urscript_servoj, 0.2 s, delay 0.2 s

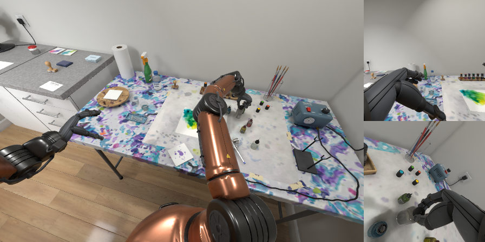R joints 13 76 -89 52 35 62 68, 436 -651 89, 0 0 -100, -52 -85 0, 15, tips 13 25 104, 20 52 105, 6 53 105, -8 36 47. L joints -18 19 -26 124 102 49 -99, 479 57 284, 7 -79 -60, -92 18 -35, 81, tips 13 10 103, 18 -89 104, 3 -89 105, -11 -90 102. Torso joints 51. Camera 49 -37 678, 58 -32 -75, -48 -88 0
servoj([0.2297, 1.3183, -1.5457, 0.8991, 0.6060, 1.0737, 1.1903]) # right
rq_move(208) # right
set_thumb([0.013, 0.025, 0.104]) # right
set_index([0.020, 0.052, 0.105]) # right
set_middle([0.006, 0.053, 0.105]) # right
set_ring([-0.008, 0.036, 0.047]) # right
servoj([-0.3165, 0.3324, -0.4620, 2.1616, 1.7830, 0.8617, -1.7218]) # left
rq_move(0) # left
set_thumb([0.013, 0.010, 0.103]) # left
set_index([0.018, -0.089, 0.104]) # left
set_middle([0.003, -0.089, 0.105]) # left
set_ring([-0.011, -0.090, 0.102]) # left
set_torso([0.051])

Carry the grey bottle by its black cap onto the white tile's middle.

servoj([0.3176, 1.3432, -1.5570, 0.7172, 0.5990, 1.2498, 1.3637]) # right
rq_move(255) # right
set_thumb([0.017, 0.050, 0.094]) # right
set_index([0.018, 0.041, 0.101]) # right
set_middle([0.004, 0.038, 0.099]) # right
set_ring([-0.008, 0.035, 0.047]) # right
servoj([-0.3175, 0.3342, -0.4611, 2.1598, 1.7838, 0.8603, -1.7210]) # left
